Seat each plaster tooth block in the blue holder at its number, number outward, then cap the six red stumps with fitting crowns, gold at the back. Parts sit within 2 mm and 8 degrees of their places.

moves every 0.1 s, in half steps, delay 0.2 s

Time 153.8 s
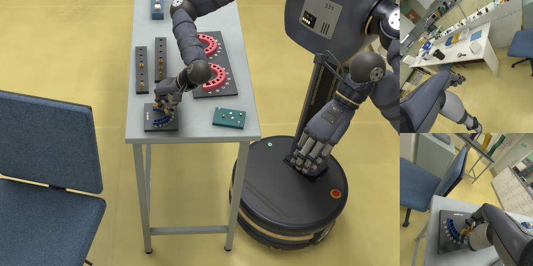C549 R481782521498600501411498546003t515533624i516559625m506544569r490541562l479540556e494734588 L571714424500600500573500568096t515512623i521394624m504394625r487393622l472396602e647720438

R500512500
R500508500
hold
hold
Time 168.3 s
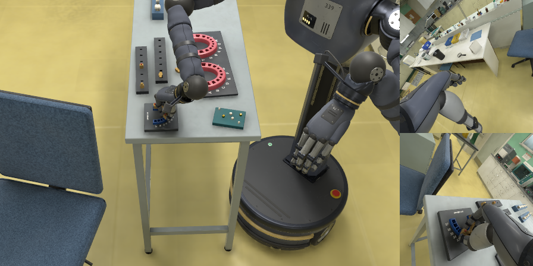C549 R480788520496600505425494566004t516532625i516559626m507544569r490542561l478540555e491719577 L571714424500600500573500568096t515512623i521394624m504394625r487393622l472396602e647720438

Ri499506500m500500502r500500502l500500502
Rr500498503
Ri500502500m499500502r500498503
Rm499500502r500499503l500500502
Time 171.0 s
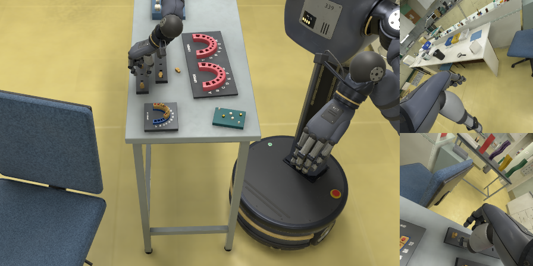C549 R458777558499600501400499506012t515528625i515566626m506544574r490540566l479539559e491702633 L571714425500600500573500568096t515512623i521394624m504394625r487393622l472396602e647720438

R500514502
R500504500500498500500
hold
hold
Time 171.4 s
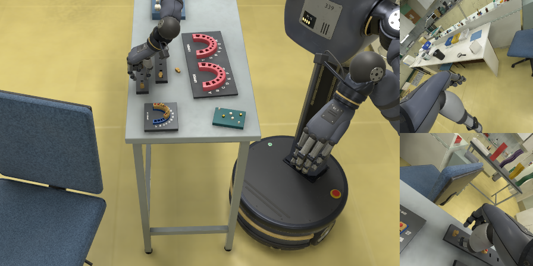C549 R457783560500600500400500493012t515528625i515566626m506544574r490540566l479539559e493703636 L571714424500600500573500568096t515512623i521394624m504394625r487393622l472396602e647720438

R503508494500498500500
R505516491500496500500
R505520491500496500500
R505520491
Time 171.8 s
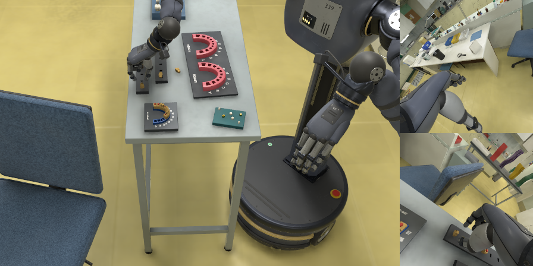C549 R457784560500600500400500492012t515528625i515566626m506544574r490540566l479539559e493703636 L571714424500600500573500568096t515512623i521394624m504394625r487393622l472396602e647720438

R503518494
R500514498
R500510500
R502508500
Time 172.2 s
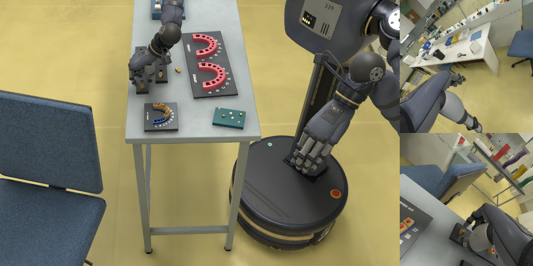C549 R458788558500600500400500490012t515528625i515566626m506544574r490540566l479539559e492705633 L571714424500600500573500568096t515512623i521394624m504394625r487393622l472396602e647720438

hold
hold
Ri500499499
hold
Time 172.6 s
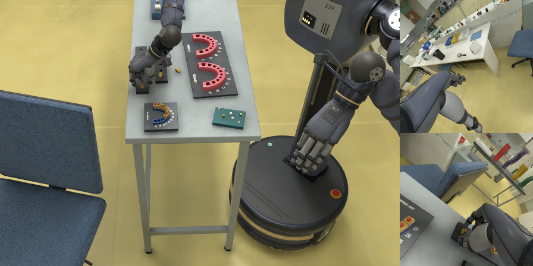C549 R458790558500600500401500490012t515528625i515565625m506544574r490540566l479539559e492706633 L571714424500600500573500568096t515512623i521394624m504394625r487393622l472396602e647720438

Rt500505500i500494500
Rt500506500i500496500
Ri500495500
Rt500505499i501495499
Rt501511496i502488496m500500498r500501498l500500498
Rt501518493i503483493m500500497r500500497
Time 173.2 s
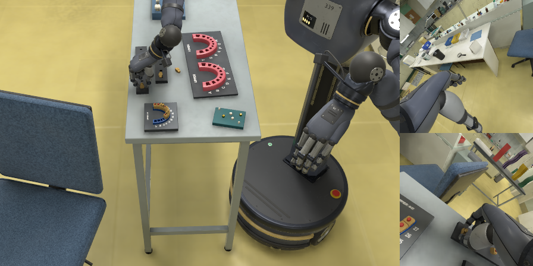C549 R458790558500600500401500490004t515533625i516561625m506544574r490540566l479539559e492706633 L571714424500600500573500568096t515512623i521394624m504394625r487393622l472396602e647720438

Rt501516494i502485494m500500497r500500497l501500497
R500498500i502485494m500500497r500500497
R500494500t502517494i503483494m500500497r500500497l501501498
R500486500m500500497r500500497l501501498
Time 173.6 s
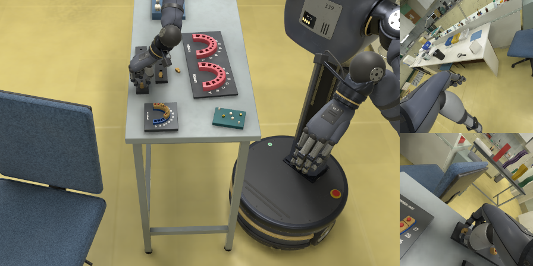C549 R458790558500600500401500490001t515535624i516559625m506544571r490540563l479539557e492706633 L571714424500600500573500568096t515512623i521394624m504394625r487393622l472396602e647720438

R500480500i503484494m500500497r500500497l500500498
R500486500t502515495i502485494m500500497l500500498
Rt502513496i502487495m500500497r500501497l500500498
Rt502512496i502488496m500500497l500501498
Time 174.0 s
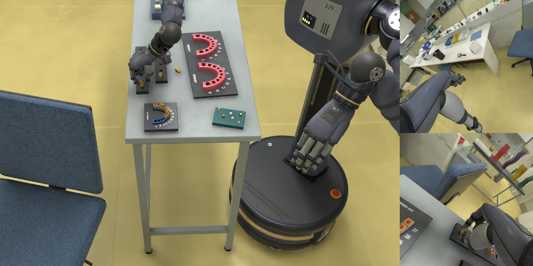C549 R458787558500600500400500490001t515535624i516558625m506544567r490540560l479540554e492705634 L571714424500600500573500568096t515512623i521394624m504394625r487393622l472396602e647720438

Rt502511496i502490496m500500497
R500496500500498500500t501509497i501491497m500501498r499501499l500501499
R502486498500480500500t501507498i500493498l500501499
R503474496500460500500t500506499i500495499r499501499e513476532
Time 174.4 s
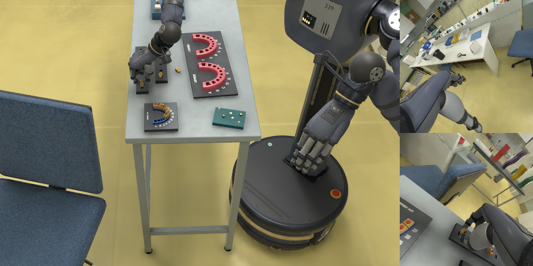C549 R458787558500600500401500490002t516535624i517559625m507544564r490541557l479541552e492705634 L571714424500600500573500568096t515512623i521394624m504394625r487393622l472396602e647720438

R503464494500448500500t500505499m500500501r500501500
R508458487500442500500t501504499i501496498r500501501l500500501
R514458474500438500500t501503499m500499502r500500502l501499502
R518460460500438500500i500496499m500499503
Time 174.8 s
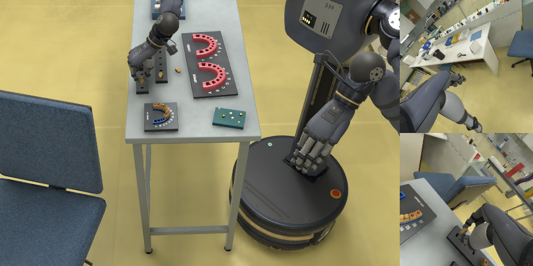C549 R459779556500600500411500455003t516534624i516559625m507545564r490542557l478542551e495700641 L571714425500600500573500568096t515512623i521394624m504394625r487393622l472396602e647720438

R526468447500438498500t500503499i500497499r500499502l501499502
R532476436500438498500m500500502
R535486429498436500500m500500502r500500502
R535494429498436500500l500500501
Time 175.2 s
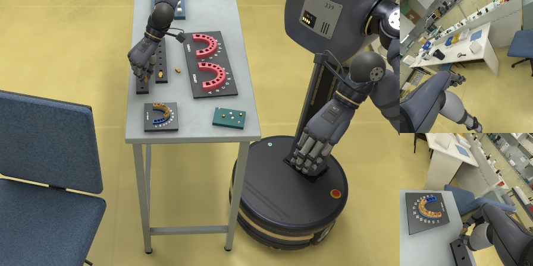C549 R463773547500600501436501423003t516534624i516560625m507544566r490541559l479541554e496699641 L571714424500600500573500568096t515512623i521394624m504394625r487393622l472396602e647720438

R535498432500438500500i500497500r500500501e474490447
R532500438500438500500
R529504442500438500500m500500501
R528508448500438500500
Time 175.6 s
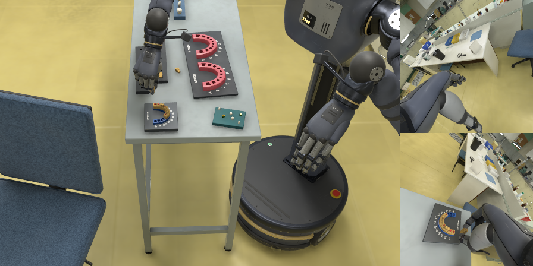C549 R471771532500600500477500403003t516534624i516560625m507544568r490541561l478540555e490698631 L571714424500600500573500568096t515512623i521394624m504394625r487393622l472396602e647720438

R523512455500438500500
R520518463498438500500
R516526474498436500500
R511530483500440500500
